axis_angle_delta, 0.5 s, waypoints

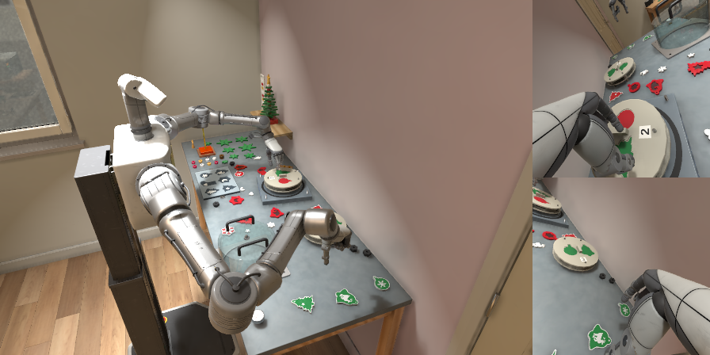R 574 -377 1033, 0 0 -100, 91 42 0, 52, tips 11 4 134, 17 98 136, 7 47 80, -11 43 71. L 661 406 939, 0 0 -100, -31 95 0, 25, tips 14 -22 134, 16 -80 135, 7 -47 80, -11 -43 71. Base. Camera 102 -1091 1845, 28 81 -52, 94 -34 -3

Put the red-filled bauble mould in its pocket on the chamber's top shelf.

right position: 0.0 0.0 0.0; gripper: 5.2; thumb: -0.1 0.0 0.0; index: 0.0 0.0 0.0; middle: 0.0 0.0 0.0; ring: 0.0 0.0 0.0
left position: -5.1 7.1 -1.6; rotation: 0.00 0.00 1.00 45.0; gripper: 4.3; thumb: -0.2 1.3 -0.1; index: 0.0 -1.3 0.0; middle: 0.0 0.0 0.0; ring: 0.0 0.0 0.0
base: 0.0 0.0 0.0
